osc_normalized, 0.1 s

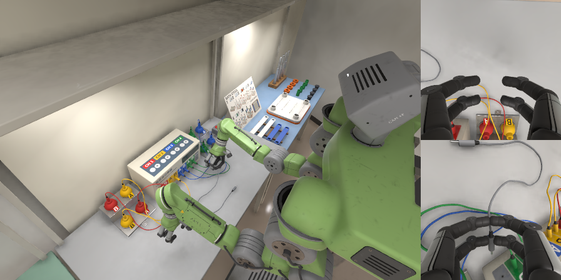R 528 -150 49, -2 45 -90, 25 87 43, 0, tips 18 -7 130, 18 5 130, -18 11 129, -18 -10 129. L 444 248 100, 0 0 -100, 0 100 0, 33, tips 18 25 131, 18 -25 130, -18 -25 130, -18 25 130. Base. Camera 122 502 977, 40 -61 -68, -82 -58 3

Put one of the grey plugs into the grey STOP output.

[0.076, -0.006, -0.010, 0.028, -0.046, 0.079, 1.00, 0.000, 0.000, 0.000, 0.000, 0.000, 0.000, 0.000, 0.000, 0.000, 0.000, 0.000, 0.000, 0.000, 0.000, 0.000, 0.000, 0.000, 0.000, 0.47, 0.000, 0.000, 0.000, 0.000, 0.000, 0.000, 0.000, 0.000, 0.000, 0.000, 0.000, 0.000, 0.000, 0.000, 0.000]
